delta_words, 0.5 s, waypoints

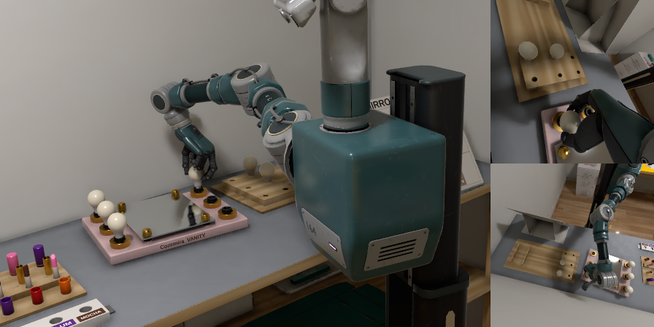R -173 584 1654, -24 97 7, 92 25 -29, 35, tips 16 21 124, 24 71 126, 7 71 125, -10 43 56, -22 42 51. Base. Camera 677, -2 32 95, 100 7 0

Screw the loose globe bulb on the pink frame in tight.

R right 1 up 2 near 1 cw 11 close 15t501510498i499493499m499495499r500500499l500500499 B500500500
